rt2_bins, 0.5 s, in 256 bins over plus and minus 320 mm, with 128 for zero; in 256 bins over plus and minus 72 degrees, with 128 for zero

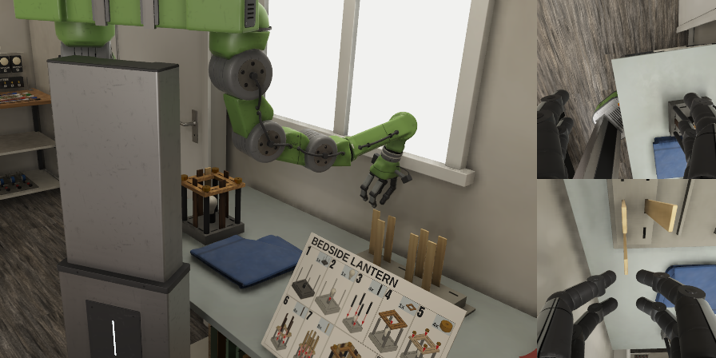R 506 -494 226, 14 22 -97, -84 54 0, 22, tips 18 -19 147, 18 19 147, -18 19 146, -18 -19 147. L 470 420 341, 0 -1 -100, 75 -66 0, 126, tips 18 74 147, 18 -74 147, -18 -74 147, -18 74 147. Base. Camera -1037 -604 826, 90 26 -34, 29 -95 4

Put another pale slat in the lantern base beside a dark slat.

0 128 128 126 128 128 128 210 128 128 128 128 128 128 128 128 128 128 128 128 128 128 128 128 128 128 0 128 128 128 128 128 128 128 128 128 128 128 128 128 128 128
